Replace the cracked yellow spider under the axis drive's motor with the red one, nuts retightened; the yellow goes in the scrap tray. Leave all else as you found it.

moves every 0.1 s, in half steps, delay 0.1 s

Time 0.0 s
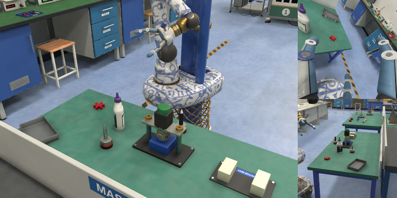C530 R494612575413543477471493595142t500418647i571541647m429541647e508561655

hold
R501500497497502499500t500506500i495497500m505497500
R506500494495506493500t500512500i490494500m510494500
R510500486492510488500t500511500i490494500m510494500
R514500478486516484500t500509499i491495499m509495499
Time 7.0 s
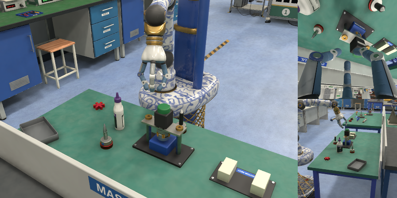C530 R500614478494593463584484447035t500475646i522513646m478513646e517559582

R481500538500506500500 B516508516
R480500541500506500500 B516508515
R480498541502506499500 B515508515
R483500538502506499500 B515507515
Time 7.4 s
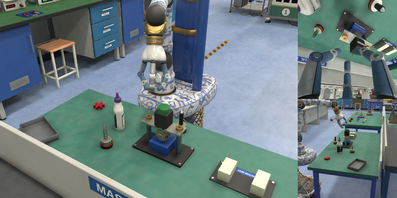C530 R501614478495593463584484448035t500475646i522513646m478513646e515557582

R483500538500506500500 B515507515
R483500536501506502500 B515507514
R485498535501506502500 B514507513
R484498533 B513507513
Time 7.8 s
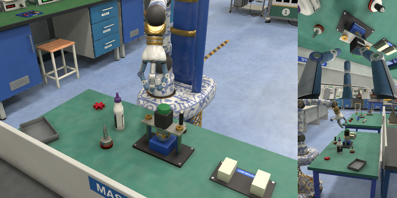C530 R501614478494593462584484447035t500475646i522513646m478513646e512556583

R483498531502504499500 B513506512
R487500530502506499500 B512506512
R486500528 B512506511
R488498527500504500500 B511505510
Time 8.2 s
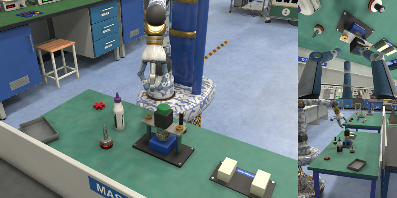C530 R501614478495593463584484448035t500475646i522513646m478513646e510556582

R489500523500504500500 B509504509
R488500521 B508504509
R491498518500502500500 B507504508
R493500515500504500500 B507504506
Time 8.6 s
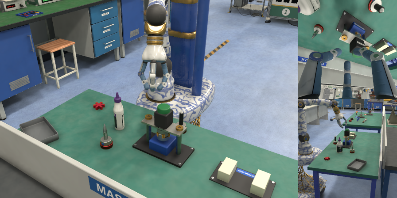C530 R501614478495593462584484448035t500475646i522513646m478513646e509556583

R493500515 B506503505
R495500510 B505502504
R496498508 B503501503
R498500505
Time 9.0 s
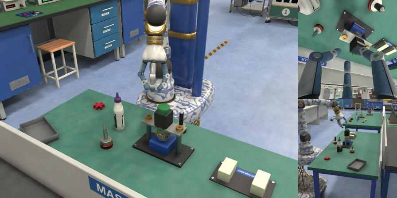C530 R501614478495592462584484448035t500475646i522513646m478513646e508556583

R499500503 B501501501
hold
hold
hold
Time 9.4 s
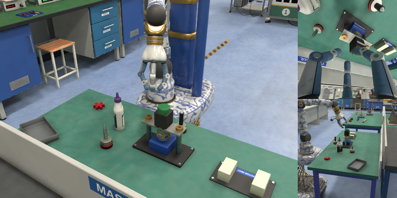C530 R501614478495593462584484448035t500475646i522513646m478513646e508556582

hold
R500492500e500492500
R500476500e500478500
R500460500e500464500
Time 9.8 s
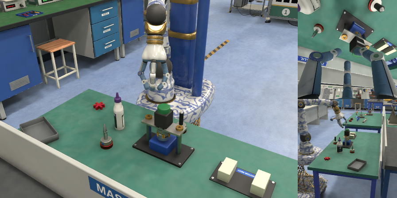C530 R501612478495593462584484448035t500475646i522513646m478513646e508554583

R500448500e500458500
R500450500e500456500
R500452500e500456500
R500456500e500456500
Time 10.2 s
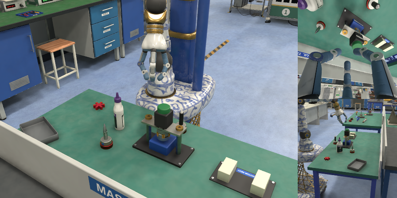C530 R501602478495593463584484448035t500475646i522513646m478513646e508545583

R500456500e500456500
R500462500e500456500
R500470500e500458500
Re500476500
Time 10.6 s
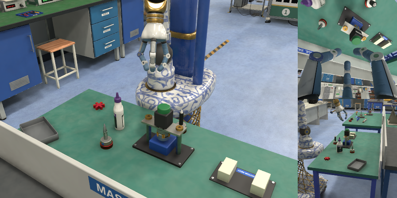C530 R501594478495593462584484448035t500475646i522513646m478513646e508536583

hold
hold
hold
hold
R497510497504500499500
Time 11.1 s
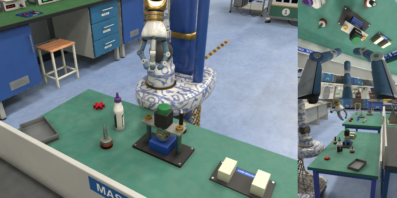C530 R501594478495593462584484448035t500475646i522513646m478513646e508535583

R496524495508500499500
R492542490515500499500
R492558488520500497500
R490576482528500497500
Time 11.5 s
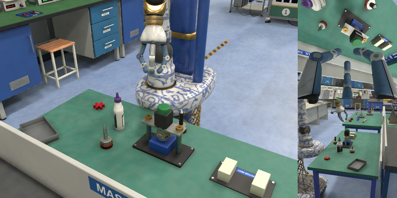C530 R500600477496595470584487447035t500475646i522513646m478513646e510535575

R487590481531500498500
R485598482533500497500
R488594483528500497500
R491584486520500497500
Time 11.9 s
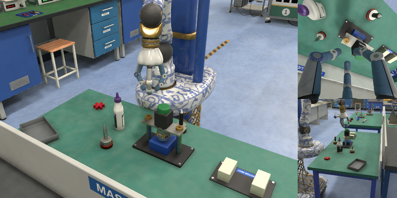C530 R497619474498600492584497445035t500475646i522513646m478513646e514538554

R495572493512498498500
R496556499
R500540500
R501522502
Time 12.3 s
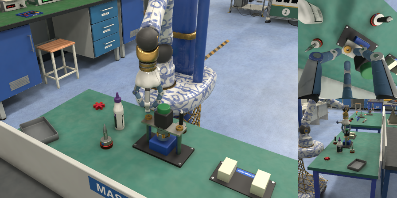C530 R496633472500600500584500446035t500475646i522513646m478513646e514541546

hold
hold
hold
hold
R500504500500506500500
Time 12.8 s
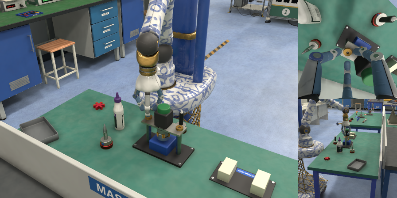C530 R496635472499600499584500446035t500475646i522513646m478513646e514541546

R499508498500512500500
R501514496500518500500
R501520496500522500500
R501520497502522499500
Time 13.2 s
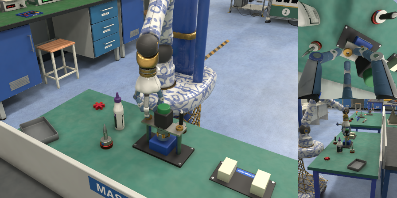C530 R496637472499600499578500438035t500475646i522513646m478513646e515542544

R499518498502516499500
R499516498500508500500
R500516500
R501510502
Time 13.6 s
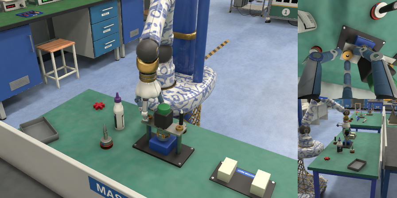C530 R496641471500600500572500431035t500475646i522513646m478513646e515543542

hold
R500504500500500500500
hold
Rt500502501i499499501m502500501
R501500502t500504501i497498501m504499501
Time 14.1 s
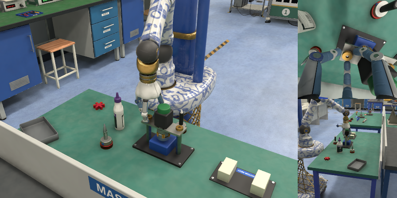C530 R497641471500600499572500431034t500475646i522512646m478512646e515543542

R501496502t500505500i496498500m504498500
Rt500506500i495498500m505498500
Rt500506500i495497500m505497500
Rt500501500i496498500
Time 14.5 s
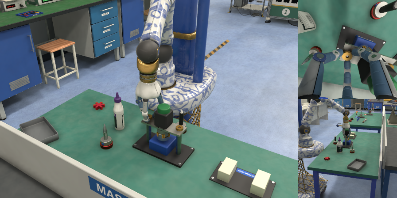C530 R497641472500600500572500431024t500481647i517510647m482510647e515543542

Rt500502499i499499499m501499499
Rt500515493i484491491m516490491
R500500500500498500500t500527485i470483478m530483478
R500498500500486500500t500535477i462478466m539478466
R500498500500472500500m538478466
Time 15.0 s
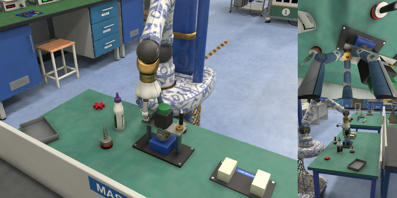C530 R497641472499600500575500433019t500483646i515509646m484509646e515543542

R500498500500466500500t500533478
R500498500499464498500m537478467e502500499
R500498500499464498500t500532478
R500498500500466500500
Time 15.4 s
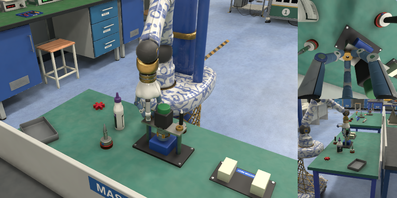C530 R497641472500600500589500454019t500483646i515509646m485509646e515543542

R500498500500478500500
hold
hold
hold
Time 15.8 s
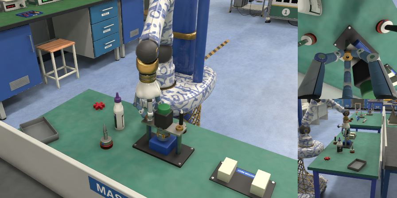C530 R496641472500600500593500463019t500483646i515509646m485509646e514543542

hold
R502496499t500517491i479487487m522487487
Rt500499500i499500500m501500500
Ri501500500m499500500
R500496500t500499500i501501500m499501500
Rt500500499i501501499m499501499
R496498501500502500500t500499499i501501499m498501499
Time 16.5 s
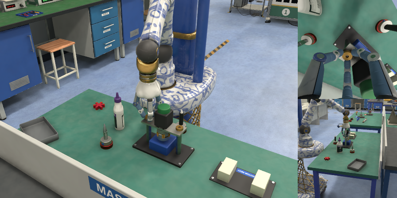C530 R497641472500600500593500463024t500480647i517510647m482510647e514542543

R483498512500510500500t500495500i505503500m495503500
R472500522500520500500t500494500
R496500525500526500500t500496500i505502500
R529500517500526500500i502501500
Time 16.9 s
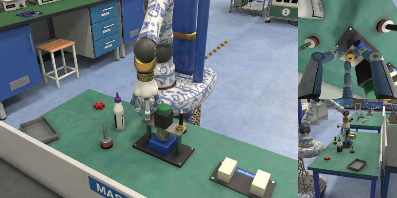C530 R493640474500600499589500454036t500475646i522513646m477514647e514541545

R540500494501516502500
R531500474i499500500m507500498
R510500463m509500498
R488500466
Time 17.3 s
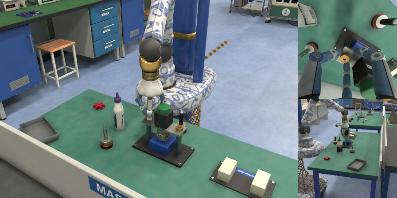C530 R500640472499600500584500446037t500474646i523513646m476513646e516543543

R469500477
R460500495m500500501
R468500524
R483500544i498496499
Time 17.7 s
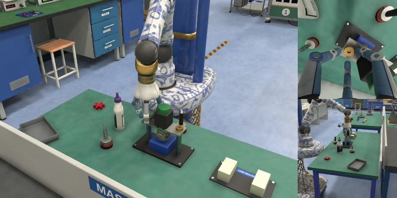C530 R494640469500600500584500446039t500474646i525520647m478513647e514543541

R511500543500500500500i496493499
R536500524i496493499
R542500494i499498500
R533500474m506501498
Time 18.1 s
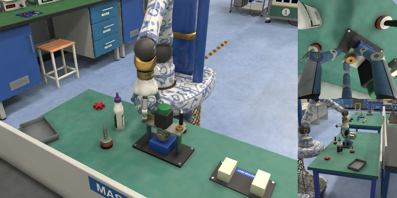C530 R497640475500600499584500445039t500474646i522512646m469511648e514541546

R509500465m509500497
R486500467m504500499
R469500477t500502500m501501500
R462500494t500503499
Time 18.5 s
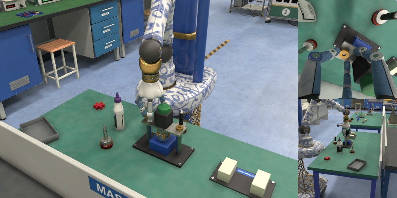C530 R497640469500600500584500446036t500472647i522512646m478512646e514544540

R468498524t500501500
R483500544
R511500543i496493498
R536500526i496494498
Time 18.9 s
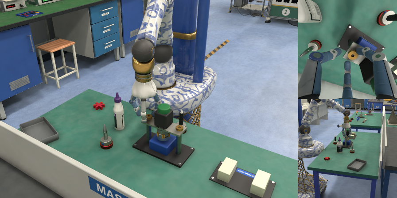C530 R493640474500600500584500446037t500474647i524515647m478513646e513541545

R542498494i499499500
R533500472m506501499
R509502465m509500499
R486500467m504500500e506514468
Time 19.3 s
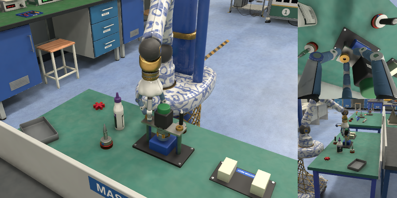C530 R500640472500600500584500446037t500473647i522512647m476513647e515542543

R469498477m502501500
R462500494t500503499m500501500
R468500524
R483500544
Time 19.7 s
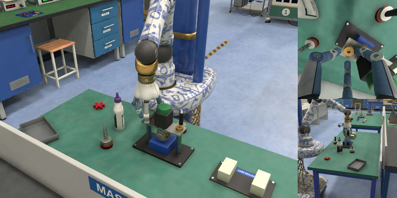C530 R494640469500600500584500446039t500474647i525519648m478513647e514543541

R511500543i495493498
R536500526i496494498
R542500494i499498499
R531500474m507501499
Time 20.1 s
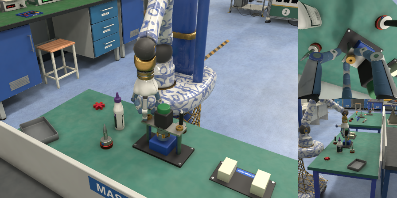C530 R497640475500600499584500445039t500475646i521513646m469512648e515541546

R509500465i501501500m509500498
R486500467
R469500477m501500500
R462500494
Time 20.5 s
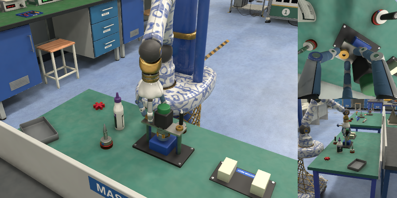C530 R497640469500600500584500446036t500472647i522513646m479513646e515544540

R468498524
R483498544i498496500
R511500543i496493499
R536500526i496494499
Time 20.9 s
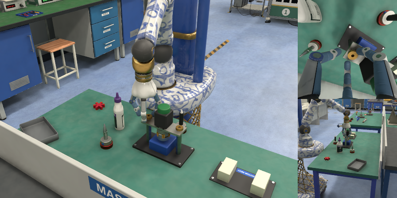C530 R493640474500600499584500446037t500474646i524515647m478513647e513541545

R542500494i499499500
R533500472m506501499
R509502465m509500498
R486500467m504500499
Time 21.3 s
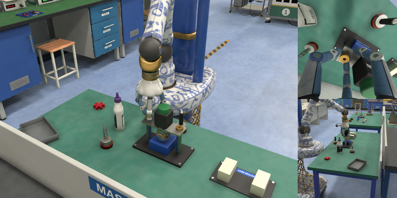C530 R500640472500600500584500446037t500473647i522512647m476512647e515542543

R469500477m501501500
R462500494
R468498524
R483498542i498496499
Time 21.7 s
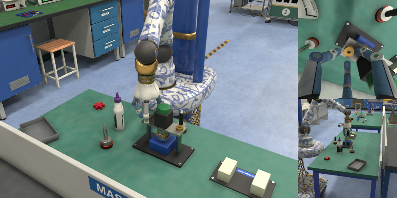C530 R494640469500600500584500446039t500474646i525519648m478513647e513543541

R506500523i495493498
R528500495i496494498
R527500486i499498499
R511500494i501500500
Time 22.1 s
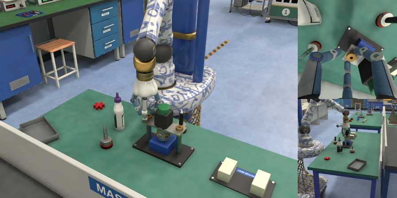C530 R496640472500600500584500446035t500475646i522512646m478513647e514542543

Ri500501500
R500500500
R497498503
R482498510e502498506
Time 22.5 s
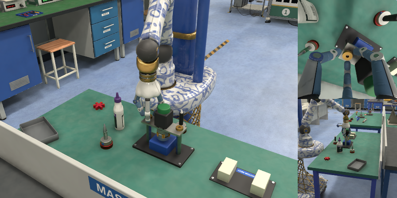C530 R497640472500600500584500446035t500475646i522513646m478513647e514542543

R471498521
R497500522
R529500517
R542500494
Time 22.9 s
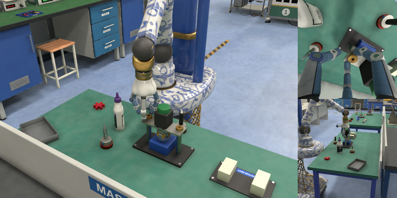C530 R494640475500600499584500446036t500475646i522513646m474511647e514541546

R531500472m506501499
R510502463m509500498
R488500466m504500499
R469500477
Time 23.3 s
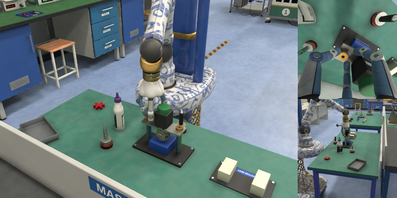C530 R499640470500600500584500446037t500471647i522513646m477512646e515543541

R460500495t500504499m500501500
R466500524
R483500544t500501500
R511500543t500499500i496493499
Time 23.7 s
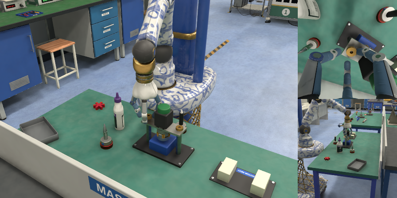C530 R493640471500600500584500446039t500475646i526519648m478513646e513542543

R538500523t500499500i496493499
R542500494i499498500
R531500474m506501499
R507500466m508500499
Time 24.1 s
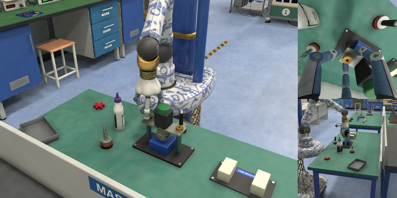C530 R499640474500600499584500446037t500474646i522512647m474513647e515542544

R486500467m503500500
R471500476t500502500
R462500494t500503500
R468498524t500501500
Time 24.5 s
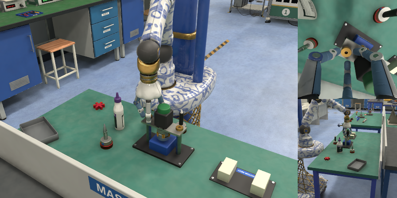C530 R496640468500600500584500446036t500474647i522513647m478513647e514544540

R483498544m499500500
R511500543i495493498
R538500525
R543500496i499499500
